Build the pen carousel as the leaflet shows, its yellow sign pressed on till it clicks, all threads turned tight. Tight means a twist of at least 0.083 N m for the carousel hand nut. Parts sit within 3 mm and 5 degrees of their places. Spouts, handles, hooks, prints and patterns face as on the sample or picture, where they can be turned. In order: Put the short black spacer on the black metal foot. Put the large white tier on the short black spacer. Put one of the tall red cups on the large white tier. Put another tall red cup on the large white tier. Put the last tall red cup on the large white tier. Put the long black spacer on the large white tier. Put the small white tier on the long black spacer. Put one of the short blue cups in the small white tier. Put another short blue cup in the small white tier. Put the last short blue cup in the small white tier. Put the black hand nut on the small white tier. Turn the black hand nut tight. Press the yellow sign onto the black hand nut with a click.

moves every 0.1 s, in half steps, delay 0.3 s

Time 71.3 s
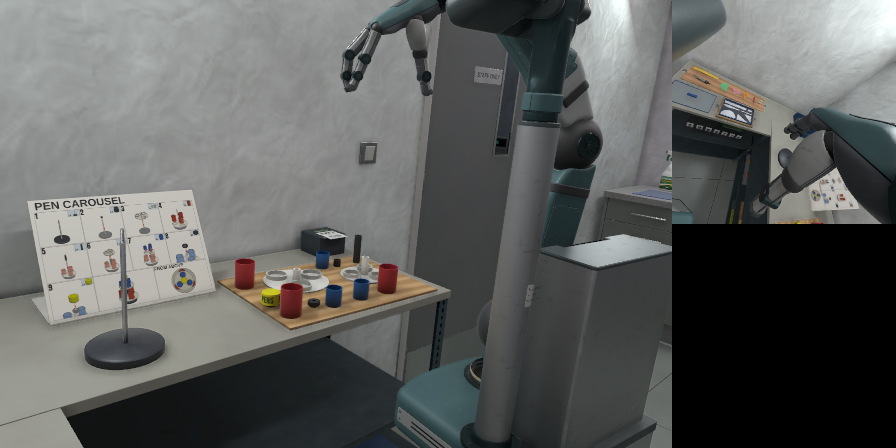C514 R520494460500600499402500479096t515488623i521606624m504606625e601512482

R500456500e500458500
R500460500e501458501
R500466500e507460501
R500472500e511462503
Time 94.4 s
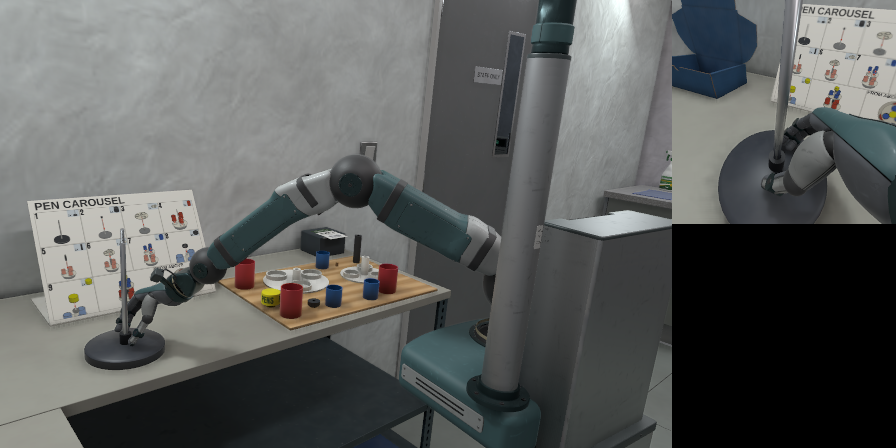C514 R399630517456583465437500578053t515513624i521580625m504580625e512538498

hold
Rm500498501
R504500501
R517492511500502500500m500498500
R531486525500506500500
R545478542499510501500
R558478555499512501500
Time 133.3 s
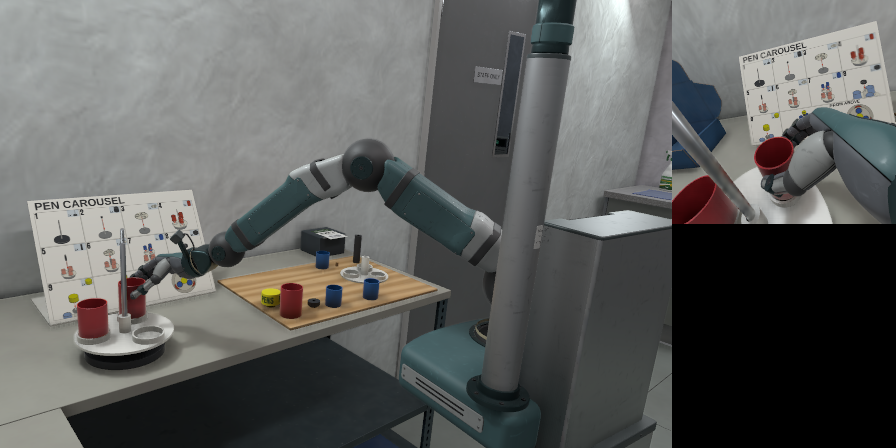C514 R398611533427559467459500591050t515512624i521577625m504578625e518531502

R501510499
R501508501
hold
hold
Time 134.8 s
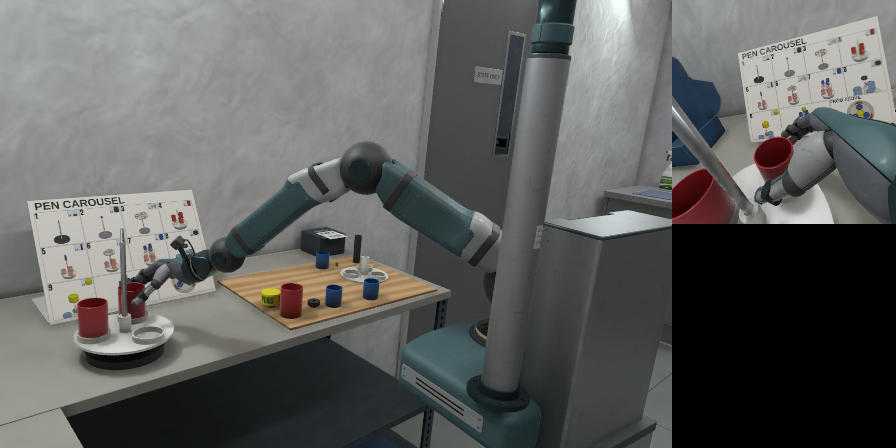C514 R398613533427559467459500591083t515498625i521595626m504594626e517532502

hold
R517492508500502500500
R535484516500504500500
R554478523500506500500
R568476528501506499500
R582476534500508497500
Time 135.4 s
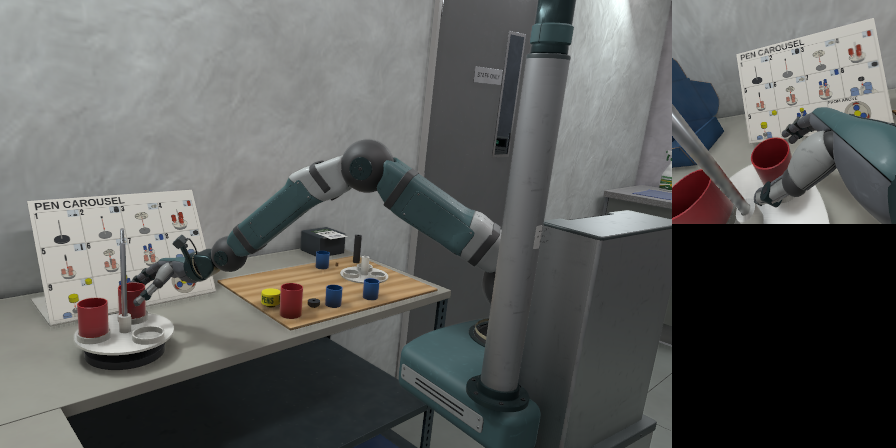C514 R400612534426559467460500591084t515497624i521596626m504596625e518531502

R592476538500510497500
R598480541500512497500
R598482541500512497500
R598484541501512496500
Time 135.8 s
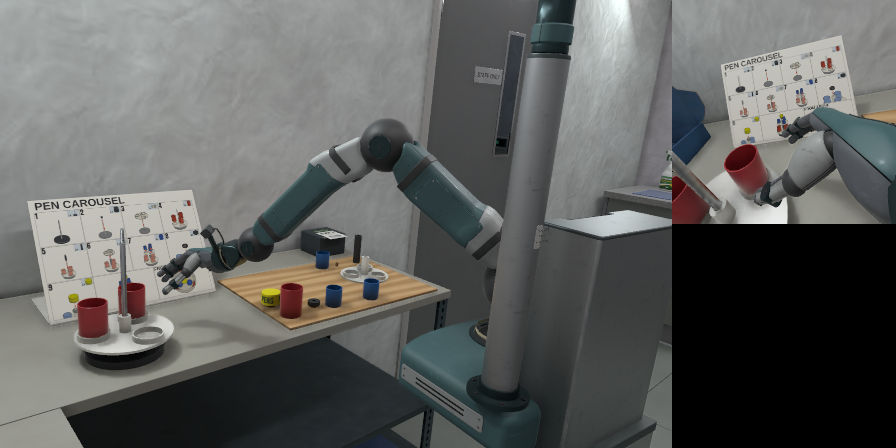C514 R415607540425560472465500594084t515497624i521596626m504596625e526521503

R599484542501512496500
R599486542501514496500
R599488542501514496500
R599490542501514496500
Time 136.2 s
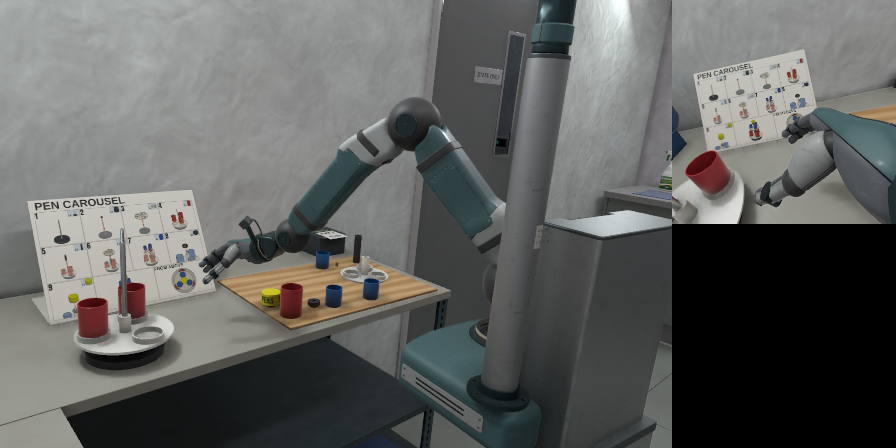C514 R436603549424562479474500596084t515497624i521596626m504596625e538511504

R599492542500516494500
R602496542500516494500
R602500542501518496500
R599508542500518497500
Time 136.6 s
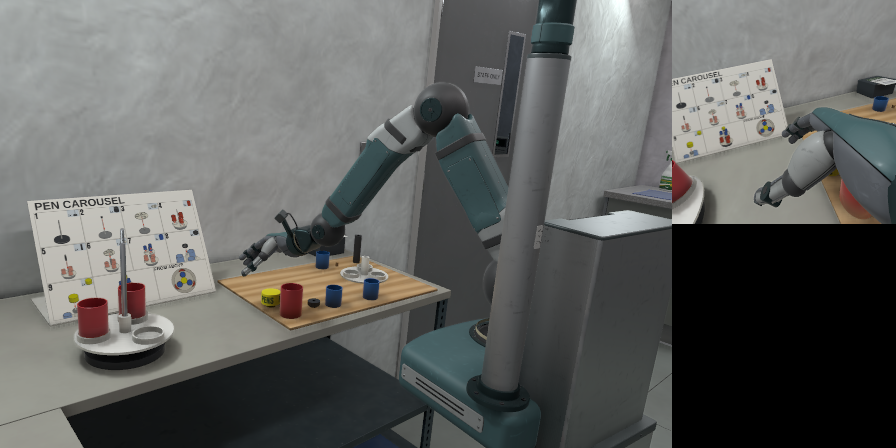C514 R457601558424564488484500599084t515497624i521596626m504596625e549504504

R595516541499518496500
R579530534499516496500
R559542528500512497500
R534546517
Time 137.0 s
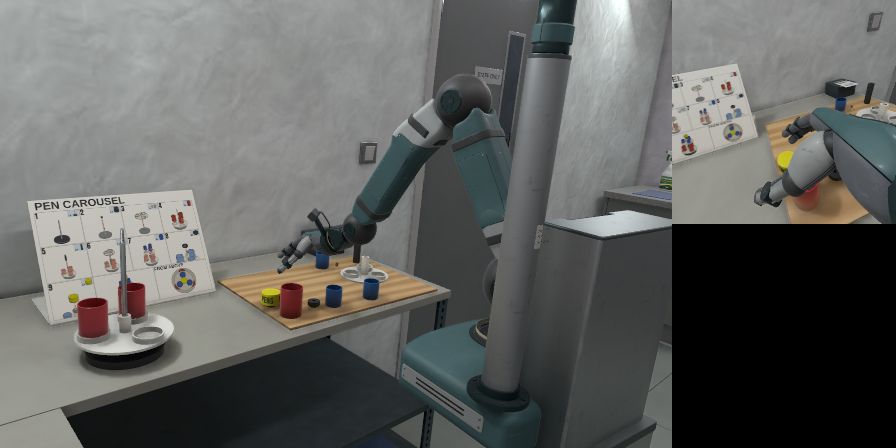C514 R478602567424565498497500600084t515497624i521596626m504596625e559499504

R514542508501502499500
R506526503
hold
hold
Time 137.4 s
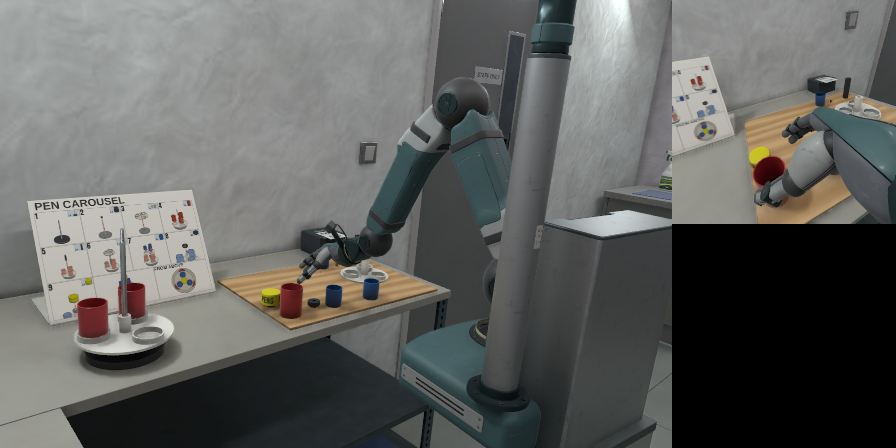C514 R489610572426567503504500600084t515497624i521596626m504596625e559501508

hold
R490514501t500505500i500496500m500495500
R482528501500498500500
R479538501500496500500t500505500m500495500
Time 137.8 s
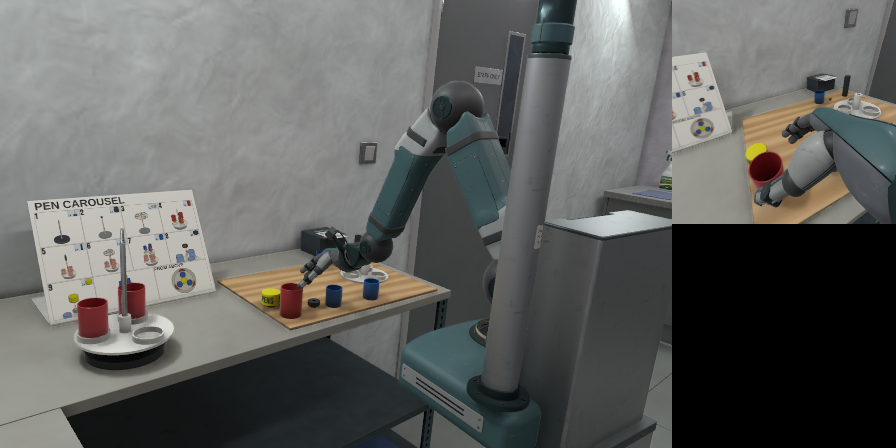C514 R489612572426567503504500600084t515497624i521596626m504596625e558502510

R479536501t500505500i500497500m500495500
R482530501500498500500t500505500i500497500m500495500
R484524501500498500500t500505500i500497500m500495500
R492514500t500504500i500497500m500495500
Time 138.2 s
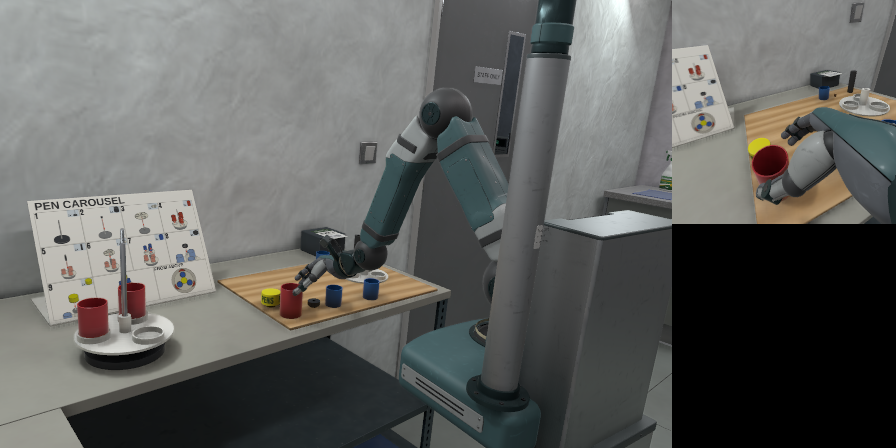C514 R486618572426567502502500600074t516503624i521592626m504591625e554506514

Rt499504500i500497500m500495500
R500500500t499504500i500497500m500495500
Rt500504500i500496500m500495500
Rt500504500m500495500
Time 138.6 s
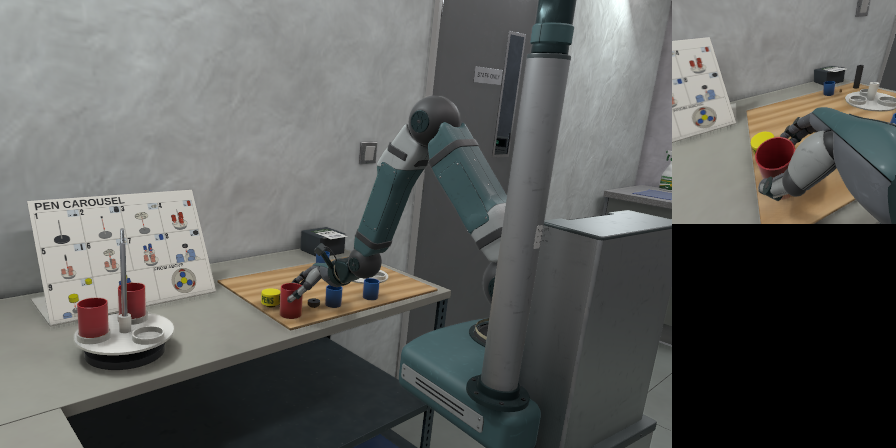C514 R483623572426567501501500600064t516508624i521588626m504584625e549510517

Rt500504500i500496500m500495500
Rt500499500i500496500m500499500
Ri500496500
Ri500496500
R500498500i500495500
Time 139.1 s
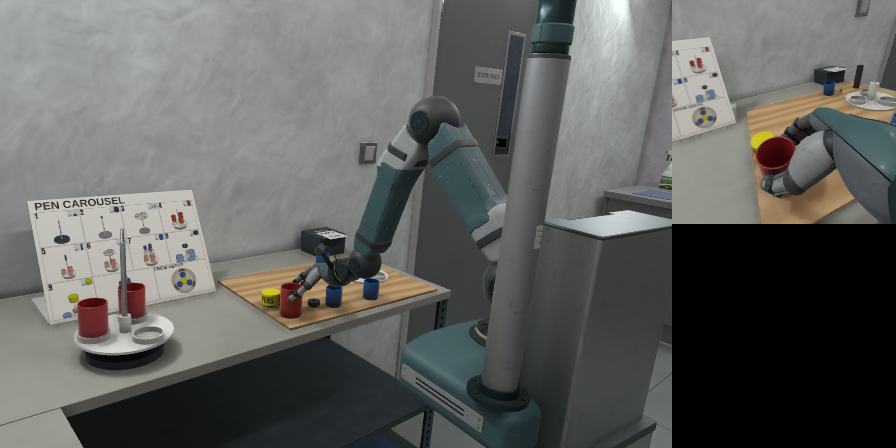C514 R483623572426567501501500600054t515512625i521583626m504579626e549510517

R500486500i500495500
R499472499t500501500i500499500
R492456492500498500500t500506500i500498500m500498500
R480446483500494500500t501511499i500496499m500497499
R462444468500490500500t501512499i500494499m500496499
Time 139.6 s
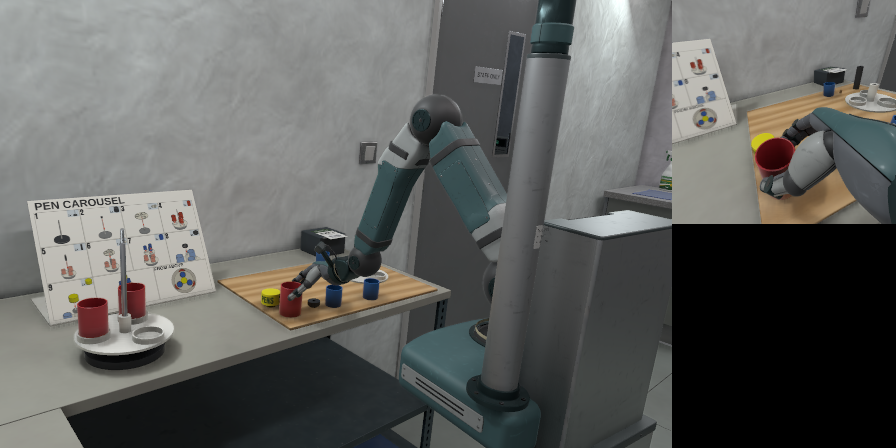C514 R483621572426567501501500600054t515510624i521577626m504578626e550509516

R443448452500484500500i500493499
R429460441500480500500t501511499i500492499m500495499
R422470434500480500500
R418478429500480500500
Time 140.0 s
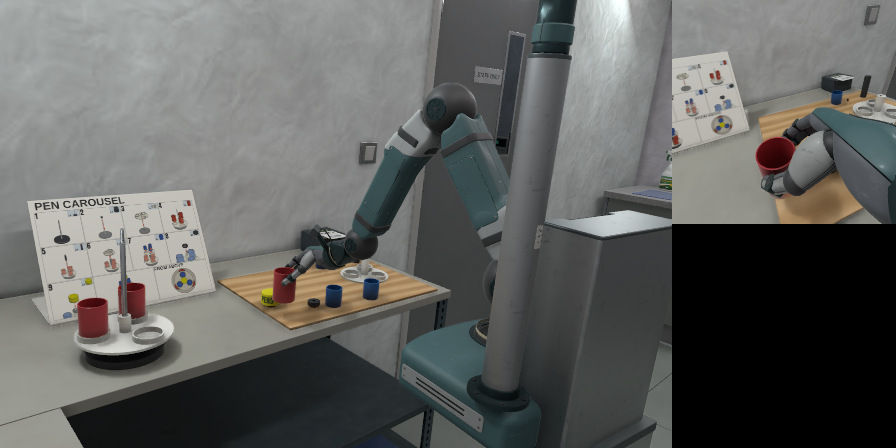C514 R477610567426567497495500600051t515512624i521578626m504578625e554503509

R417484428500478500500
R415490427500480500500
R415494427499480501500
R415494427499480501500
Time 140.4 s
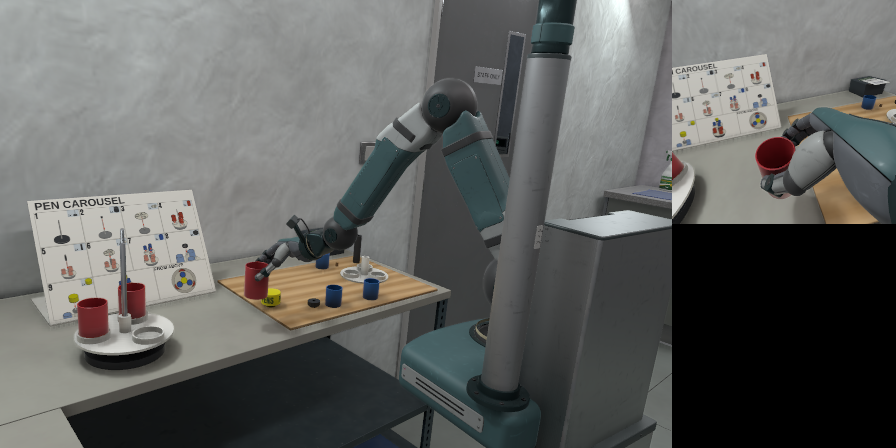C514 R461604553427567486480500598050t515512624i521578625m504577625e553502503

R417496428500480500500
R417498428500482500500
R418502427500482500500
R419506428500484500500
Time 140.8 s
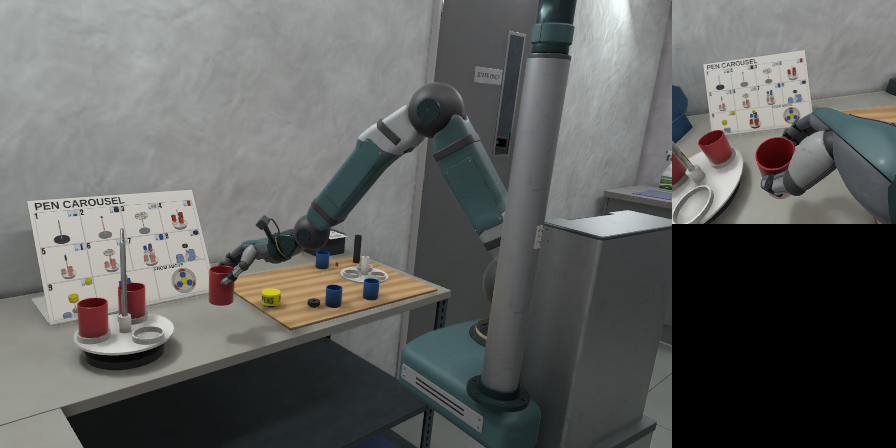C514 R443602538430567475466500594050t515512624i521578625m504577625e546504499

R422508431499484501500
R431512439499486501500
R443514449500490500500
R458516463500492500500
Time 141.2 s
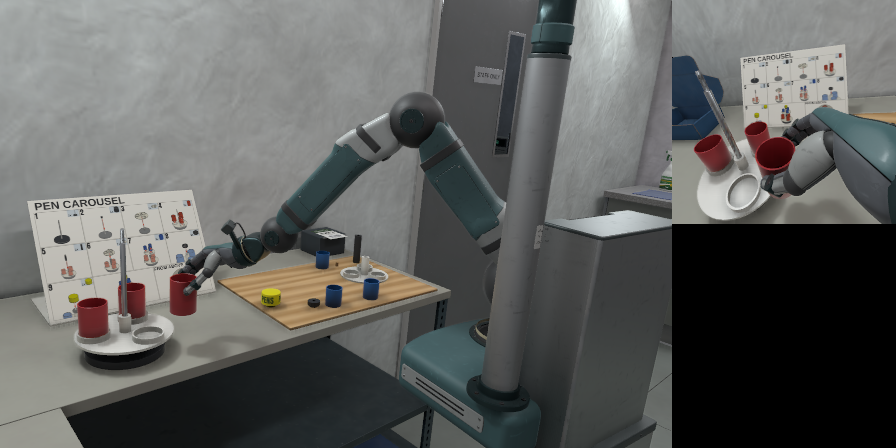C514 R426603522434567466454500589050t515512624i521578625m504577625e537509496

R470514473501494501500
R486508486
hold
R501500499499500501500
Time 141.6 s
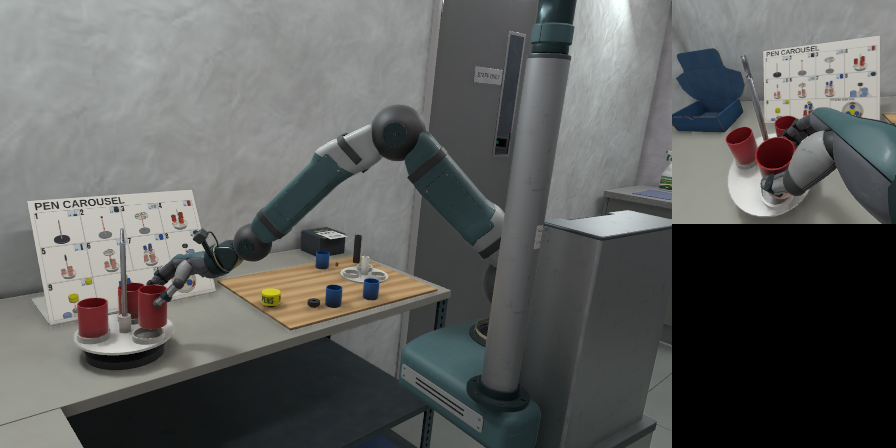C514 R414606512437567461448500585050t515512624i521578625m504577625e529514493

R500500500
R500502500
R500508500
R501516499500500497500t499511499
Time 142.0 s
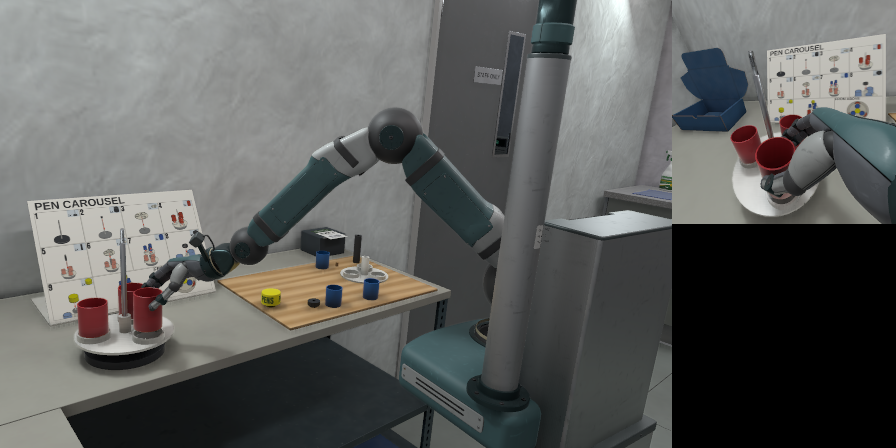C514 R413607511437567461447500585050t515512624i521578625m504577625e528516493

R501516499
R501512499
R504508499
R504506499
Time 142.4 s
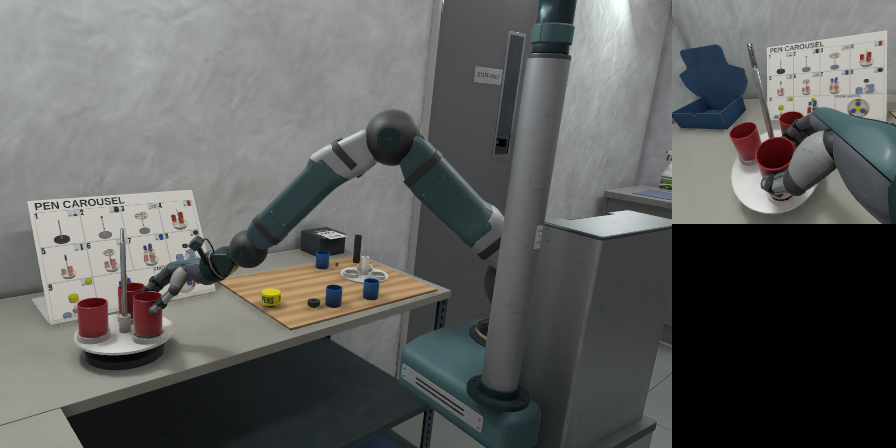C514 R413609511438568461447501585050t515512624i521577625m504577625e527517493

R499506501
R494506503
R497508503
R501508501
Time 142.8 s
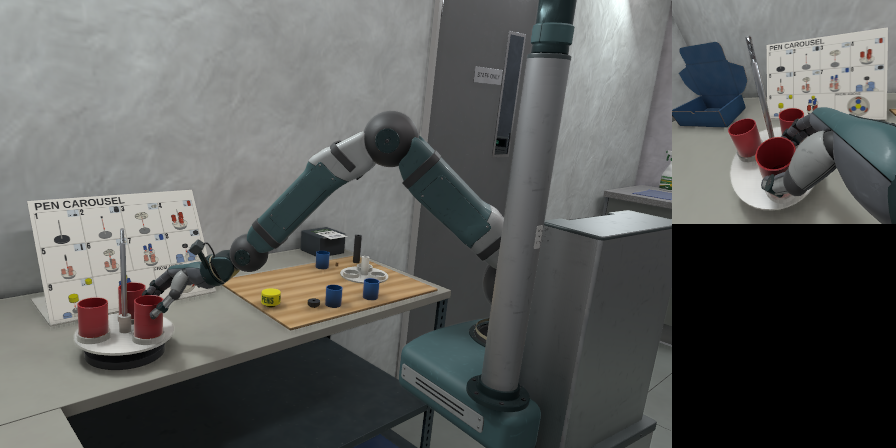C514 R414611511438567461447500585050t514512624i521577625m504577625e526517493

R504506507t501511499
R506502514500502500500
R507500521500504500500
R507498527500504500500
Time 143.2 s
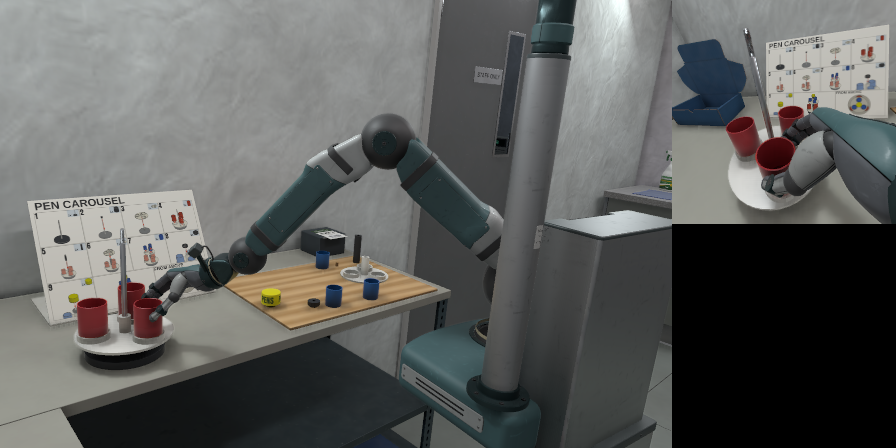C514 R413613511438568461447501585050t514512624i521577625m504577625e525519494

R504500530500506500500
R501500530
R500502523500504500500
R499502516
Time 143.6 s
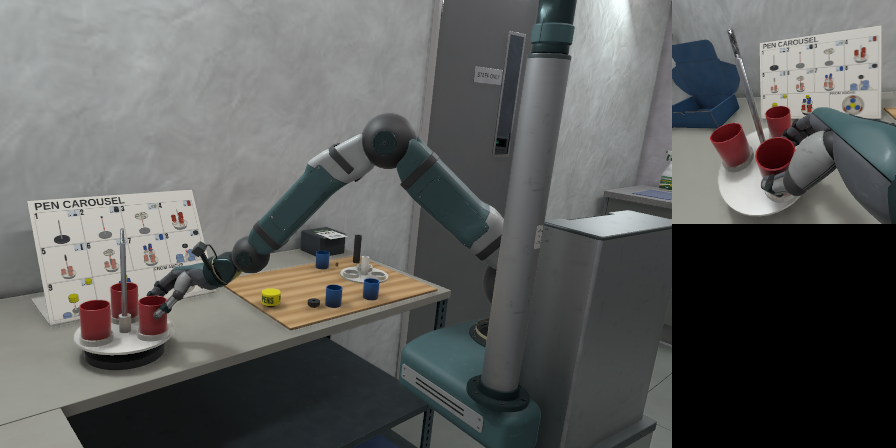C514 R414613516437568462449501586050t515512624i521577625m504577625e526518495

R499500510
hold
hold
hold
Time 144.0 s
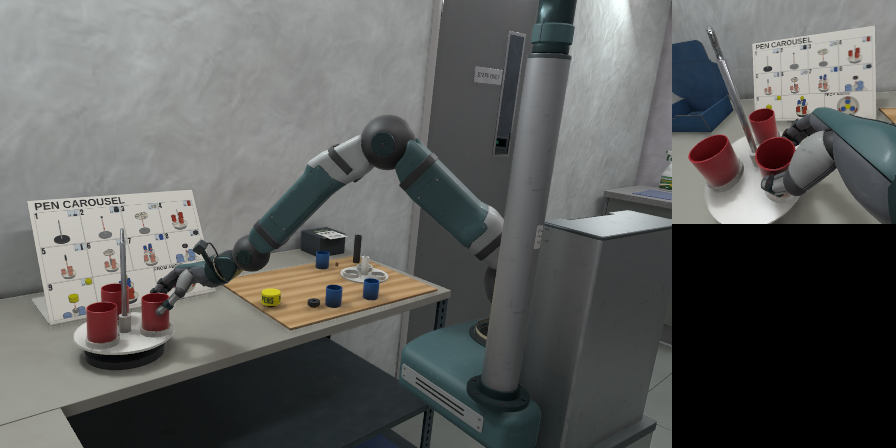C514 R414613520436568464451501587050t515512624i521577625m504577625e525519497

Rt501506500i500496500m500498500
Rt499500500i500499500m500499500
Rt500498500i500502500m500502500
Rt500496500i500504500m500504500
Rt500494500i500509500m500509500
Rt500496500i500507500
Rt500499500
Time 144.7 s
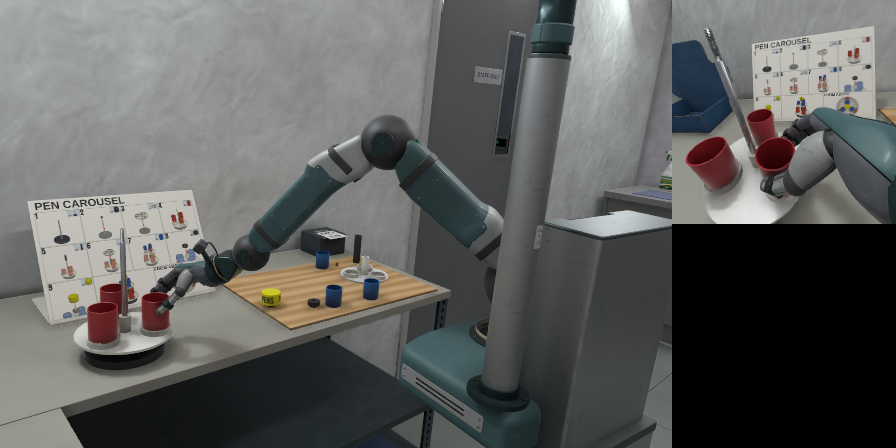C514 R414613520436568464452501588054t515510624i521579626m504578625e525519497

Rt500501500
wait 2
R518492510500502500500
R537484520500506500500
R552478535499508501500
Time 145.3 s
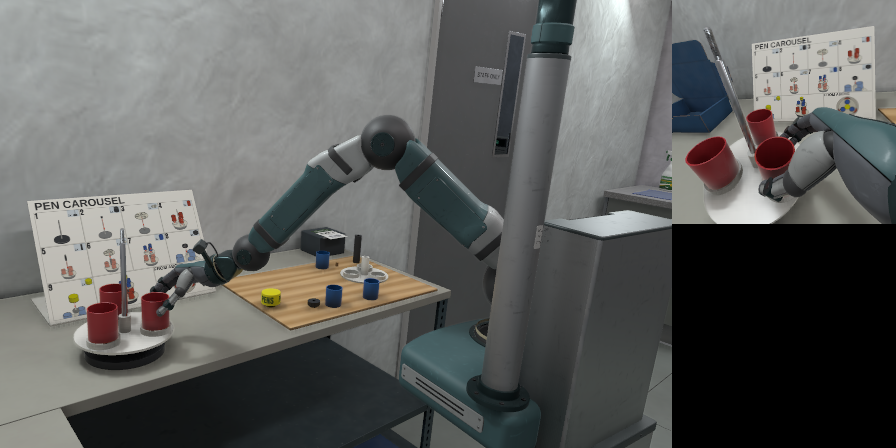C514 R414613520436568464452501588065t515507624i521586626m504586625e525519497

R561480549500512500500
R568482565500514500500
R574484573499518501500
R575486581500520503500
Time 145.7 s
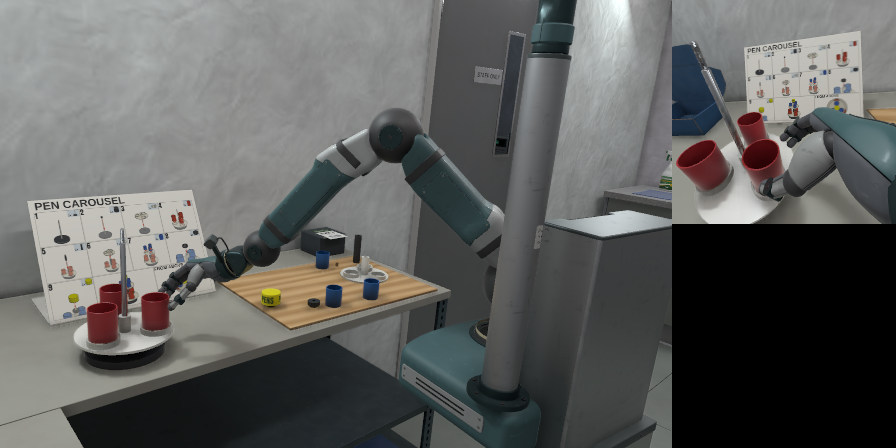C514 R421610525434567466455501589065t515507624i521586626m504586625e530515498

R574488585501520501500
R572490586500520500500
R572492589499522501500
R572492589500522503500
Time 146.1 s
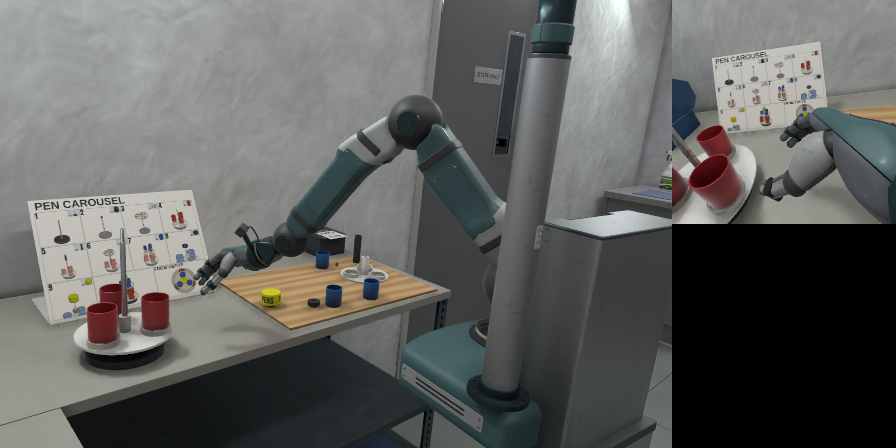C514 R436607540430566474466501594065t515507624i521586626m504586625e538509502

R571494590501522501500
R569494592500522500500
R569494592499522501500
R571494590500522503500
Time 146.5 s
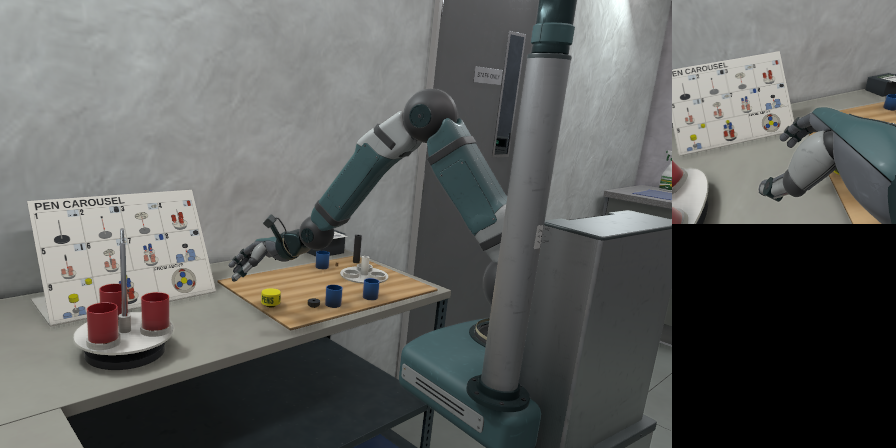C514 R451605559426565485481500598065t515507624i521586626m504586625e546506506

R571496590501522501500
R569496592501522501500
R568496593501522501500
R568496593501520501500
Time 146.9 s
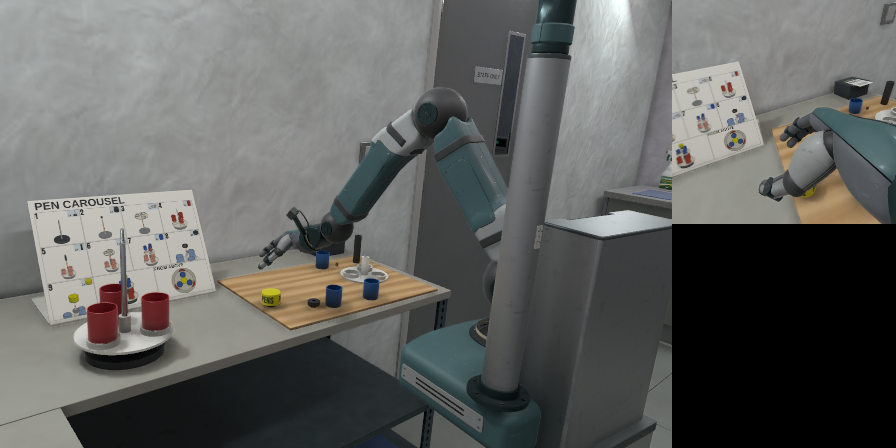C514 R465603578423564497497501600065t515507624i521586626m504586625e551506511

R569496592501520501500
R569496592500520503500
R569496592500520503500
R571496593501520501500
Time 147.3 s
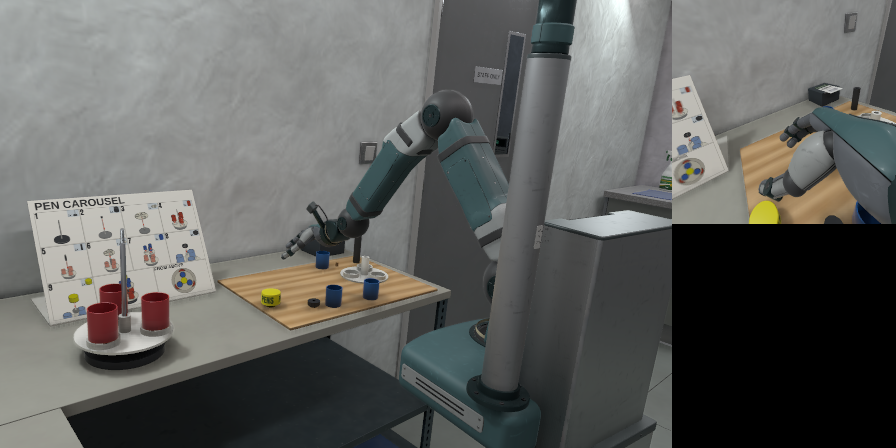C514 R479602597423563509512500599065t515507624i521586626m504587625e555507517

R571496593501520501500
R569496592501518501500
R569496592501518501500
R568498590501518501500
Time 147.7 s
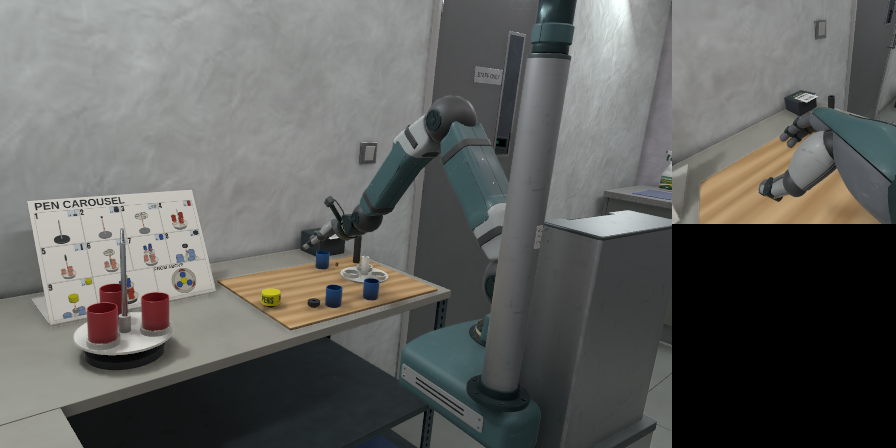C514 R493601617424562521527500596065t515507624i521586626m504587625e559509524

R568498593503518503500
R568498593503516503500
R568500593501516501500
R568502593501516501500
